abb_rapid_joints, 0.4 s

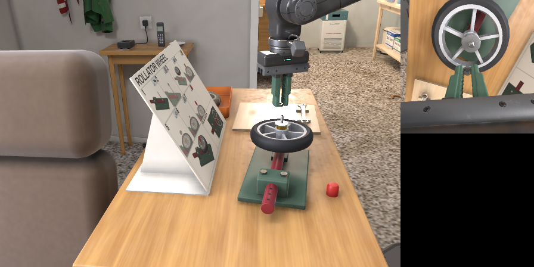R joints -3 42 66 0 72 -92, 643 -35 155, 0 -1 -100, 100 9 0, 12. Torso joints 427. Camera 952 790 457, -12 -91 -41, -99 15 -4
MoveAbsJ [-3.2,42.2,66.1,-0.4,71.7,-91.9], vmax, fine, tool0;
g_MoveTo 11.7;
Set_torso [427.0];

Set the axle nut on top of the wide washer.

MoveAbsJ [-6.3,42.8,64.9,-0.2,72.1,-100.4], vmax, fine, tool0;
g_MoveTo 0.0;
